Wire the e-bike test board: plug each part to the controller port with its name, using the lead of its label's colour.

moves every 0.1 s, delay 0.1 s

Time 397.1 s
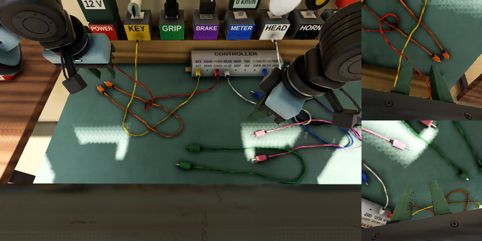C560 R541588299480597511445498416027e625534273 L448579327500594534400500501027e377543275 E500560

R461513487500482502500 L448488485499500500500
R462514486501482502500e474506523 L448488485
R463515486501482503500e473507521 L448488484499500500500
R465517486501482503500e473509519 L448488484
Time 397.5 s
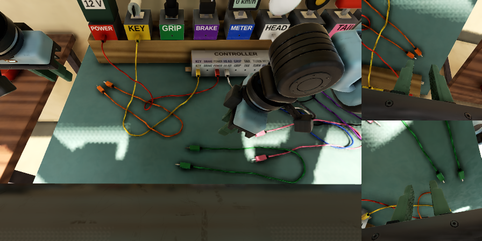C560 R525594294475597506470498404027e614538284 L425574320501595533400500502027e363540255 E500560

R472521489501483503500e478515514 L452489486498500500500
R480523493502486503500 L458490488
R490523495501490502500 L467492490
R497519497500495501500 L477494493
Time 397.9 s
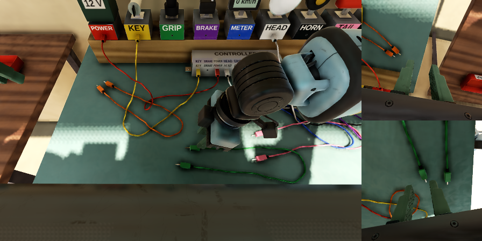C560 R514603290470595501493499400027e607544288 L405569314501595531400501502027e357538239 E500560

R500511499500498500500 L488497497
hold
hold
hold
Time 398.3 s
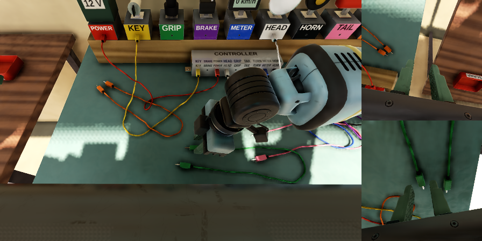C560 R513607289470595500496499400027e607546288 L401568313501595531400500502027e357537236 E500560

hold
R499507500500499500500
R499515500
R499517500500499500500 L500500500
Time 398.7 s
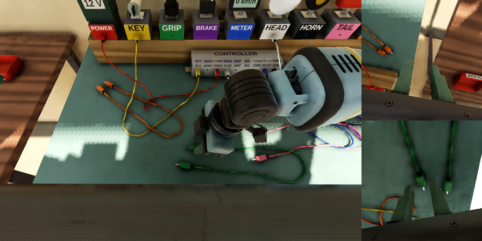C560 R513610289470595500497499400027e606548288 L401568313501595531400500502027e357537236 E500560

R500514500
R500511500
R500508500
hold
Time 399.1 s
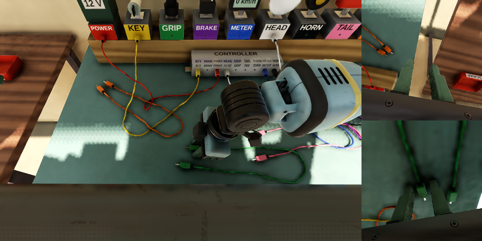C560 R513614289470595500498499400027e606550288 L401568313501595531400500502027e357537236 E500560

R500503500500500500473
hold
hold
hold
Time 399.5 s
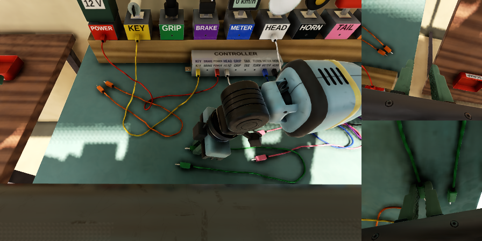C560 R513614289470595500498499400011e606551288 L401568313501595531400500502027e357537236 E500560

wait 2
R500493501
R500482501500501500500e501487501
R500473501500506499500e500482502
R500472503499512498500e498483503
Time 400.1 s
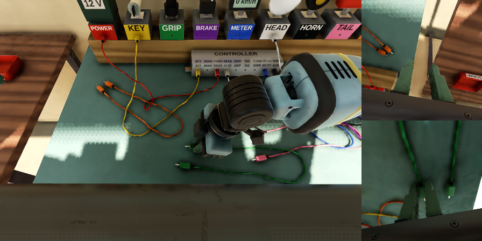C560 R513608290470595501494499400012e606547288 L401568313501595531400500502027e357537236 E500560

R500473508498516498500e495481504
R501474514498518497500e495482504
R502477520499519497500e495485503
R503482524499519497500e497488502
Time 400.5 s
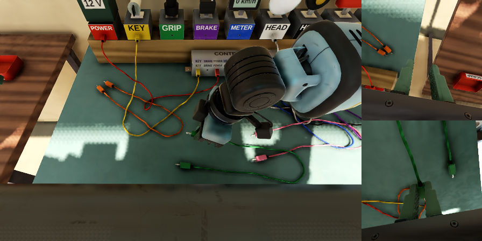C560 R514597295475597506469498405011e604539290 L401568313501595531400500502027e357537236 E500560

R504487527499519498500e495490502
R504488528500519498500
R503490529501519498500
R503490529501519499500
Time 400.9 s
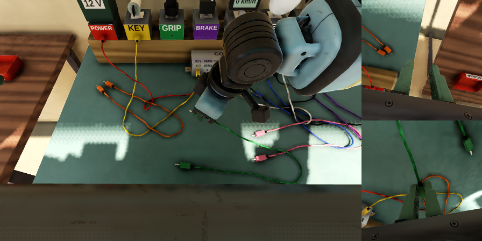C560 R515592307481597512443499418011e602535291 L401568313501595531400500502027e357537236 E500560

R504492529501519499500
R504492529501519499500
R504492530501519500500
R504492530501519500500e492493503
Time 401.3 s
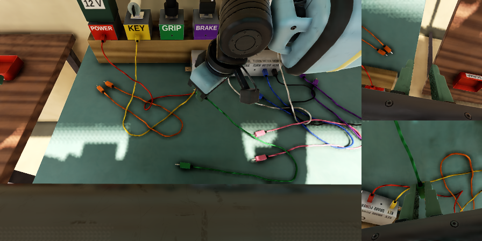C560 R517588319486597517422500437011e600533292 L401568313501595531400500502027e357537236 E500560

R504492530502519500500e491491503
R504492529502519500500
R504493529502519500500
R504493530503519501500
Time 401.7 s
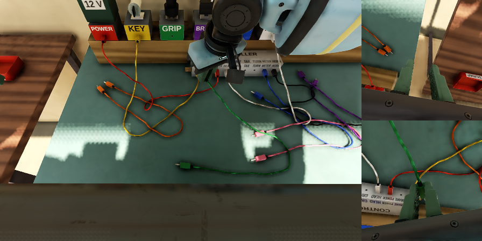C560 R519585332492597523408501461011e596531293 L401568313501595531400500502027e357538236 E500560

R503492530503518501500
R504493529503518501500
R503493526503517501500
R503494524503515501500e489494503
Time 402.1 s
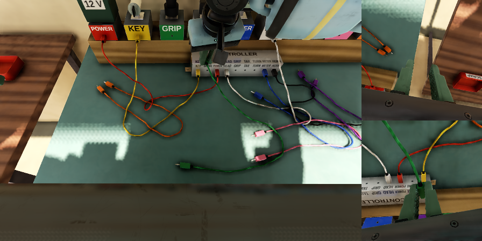C560 R520583343497596528401501485011e592531295 L401568313501595531400500502027e357538236 E500560

R502495519503512501500
R502497513502509501500
R501498506
hold
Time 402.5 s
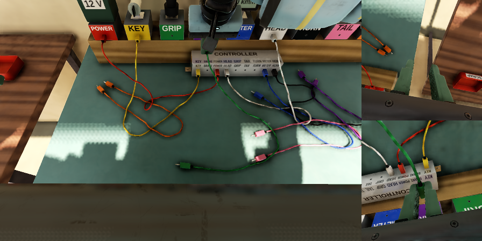C560 R521581350500595531400500501011e589529296 L401568313501595531400500502027e357537236 E500560

R500500500
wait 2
B500504500
B499511500
B498519500
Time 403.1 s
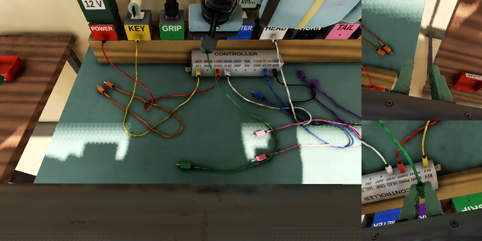C560 R521581350500595531400500501011e588529296 L401568313501595531400500502027e356537236 E500560

B497526500
B497531500
B497532500
B497531500
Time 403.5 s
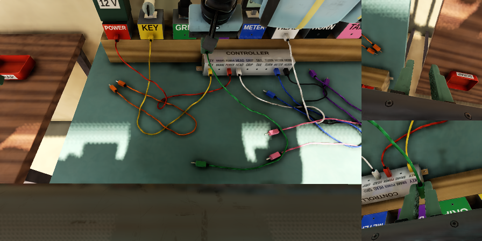C560 R521581350500595531400500501011e589529296 L401568313501595531400500502027e357537236 E500560

B498529501
B498524501
B499517500
B499509500
